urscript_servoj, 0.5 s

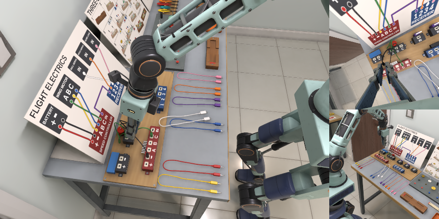R joints -4 37 13 89 -8 42 30, 624 144 159, 21 9 -97, -19 -97 -13, 11. Torso joints 357. Base. Camera 478 473 764, 8 -57 -82, -99 -13 -1
servoj([-0.0615, 0.6402, 0.2261, 1.5466, -0.1436, 0.7400, 0.5322])
rq_move(235)
set_torso([0.357])
set_base([0.000, 0.000, 0.0000])

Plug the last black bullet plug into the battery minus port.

servoj([-0.3727, 0.6593, -0.0429, 1.7075, -0.4288, 0.3275, 0.7613])
rq_move(255)
